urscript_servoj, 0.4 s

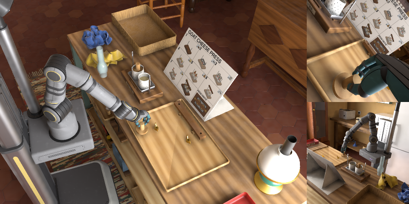R joints 45 7 17 131 58 29 -97, 409 -97 867, 0 0 -100, 94 34 0, 17, tips 13 23 104, 18 53 105, 3 53 105. Torso joints 480. Camera 149 -1021 2084, 22 63 -74, 95 -32 1
servoj([0.7816, 0.1243, 0.2881, 2.2804, 1.0112, 0.5110, -1.6930])
rq_move(200)
set_thumb([0.013, 0.023, 0.104])
set_index([0.018, 0.053, 0.105])
set_middle([0.003, 0.053, 0.105])
set_torso([0.480])

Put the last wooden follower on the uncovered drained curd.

servoj([0.7443, -0.1224, 0.4134, 2.2857, 0.8217, 0.5978, -1.2708])
rq_move(248)
set_thumb([0.014, 0.034, 0.101])
set_index([0.018, 0.045, 0.103])
set_middle([0.004, 0.049, 0.103])
